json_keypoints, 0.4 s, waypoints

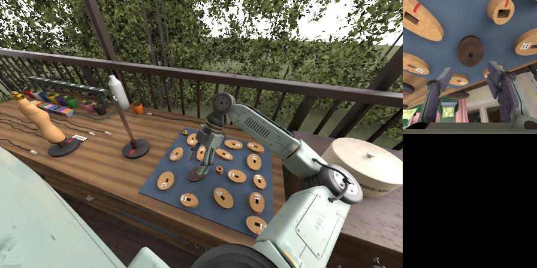R 499 233 71, -49 14 -86, -40 -91 8, 68. Base. Camera 228 45 509, 64 40 -66, 53 -85 0
{"arm": {"points": [558.0, 216.0, 174.2, 516.5, 272.6, 67.4, 481.2, 192.7, 74.7]}, "base": [0.0, 0.0, 0.000]}

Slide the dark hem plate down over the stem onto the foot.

{"arm": {"points": [555.1, 211.6, 134.2, 514.4, 268.4, 27.2, 478.4, 188.9, 34.6]}, "base": [0.1, 0.0, 0.000]}
